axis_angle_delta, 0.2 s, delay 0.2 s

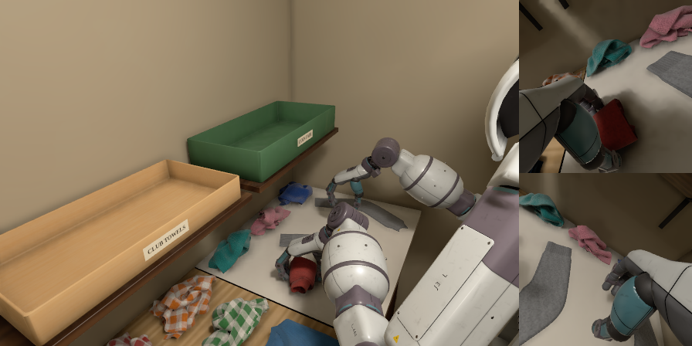R 518 -206 887, 3 1 -100, 100 9 3, 60, tips 21 18 153, 30 98 155, 5 98 154. L 498 124 804, 3 1 -100, -91 -40 -3, 77, tips 21 -10 153, 29 -108 155, 6 -107 154. Base. Camera 81 824 1518, 57 -71 -41, -79 -61 -5

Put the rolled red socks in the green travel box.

right position: 0.0 0.0 0.0; rotation: -0.81 0.43 0.40 0.1; gripper: 6.0; thumb: 0.0 0.0 0.0; index: 0.0 0.0 0.0; middle: 0.0 0.0 0.0
left position: 0.0 0.0 0.0; gripper: 6.5; thumb: 0.0 -1.0 0.0; index: 0.0 0.4 0.0; middle: 0.0 0.4 0.0
